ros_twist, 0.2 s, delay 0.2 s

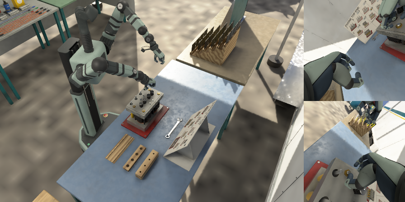R 495 -5 218, -2 0 -100, 55 84 -1, 15, tips 14 20 91, 14 58 92, 6 37 62, -8 34 55. L 500 206 281, 0 0 -100, -96 29 0, 14, tips 14 -21 90, 14 -59 91, 5 -36 62, -8 -34 56. Base. Camera 907 -1174 1428, -22 64 -74, 95 31 -1

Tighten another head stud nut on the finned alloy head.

right_twist: {linear: {x: -0.002, y: 0.000, z: 0.001}, angular: {x: 0.00, y: 0.00, z: 0.00}}
right_gripper: {position: 0.015}
right_thumb: {thumb_x: 0.000, thumb_y: 0.000, thumb_z: 0.000}
right_index: {index_x: 0.000, index_y: 0.000, index_z: 0.000}
right_middle: {middle_x: 0.000, middle_y: 0.000, middle_z: 0.000}
right_ring: {ring_x: 0.000, ring_y: 0.000, ring_z: 0.000}
left_twist: {linear: {x: -0.002, y: 0.000, z: 0.001}, angular: {x: 0.00, y: 0.00, z: 0.00}}
left_gripper: {position: 0.014}
left_thumb: {thumb_x: 0.000, thumb_y: 0.000, thumb_z: 0.000}
left_index: {index_x: 0.000, index_y: 0.000, index_z: 0.000}
left_middle: {middle_x: 0.000, middle_y: 0.000, middle_z: 0.000}
left_ring: {ring_x: 0.000, ring_y: 0.000, ring_z: 0.000}
cmd_vel: {linear: {x: 0.000, y: 0.000}, angular: {z: 0.00}}
